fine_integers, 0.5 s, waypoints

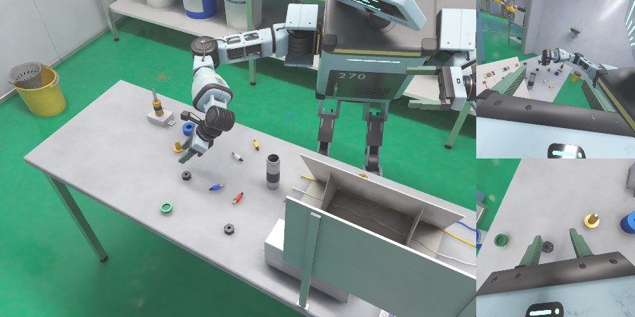R 477 -597 87, 8 -66 -75, -99 -13 1, 54. L 430 70 381, -1 -100 -7, -99 0 14, 110. Camera 1354 -200 1073, -66 -16 -74, -17 98 -6
47718,-59707,8682,19259,-16937,7240,5379,43048,6987,38139,13183,-11603,10677,11000

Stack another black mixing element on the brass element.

50969,-58572,7965,19877,-16508,7455,5379,43036,6987,38143,13176,-11602,10677,11000
